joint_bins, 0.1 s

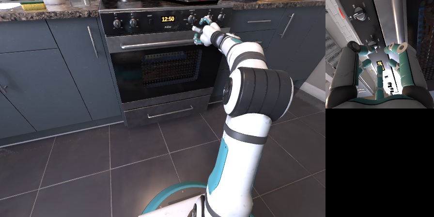R joints 30 20 79 -75 -32 -35, 801 -275 823, 100 2 0, -2 95 -32, 48, tips 0 -33 146, 30 -10 145, 18 26 145, -19 26 145, -30 -10 145. Torso joints 63. Base. Head -16 41. Camera 22 162 1018, 72 -21 -66, -28 -96 0

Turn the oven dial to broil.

128 129 124 123 128 95 89 128 128 128 128 128 128 128 128 128 128 128 128 128 128 128 128 128 128 128 128 128
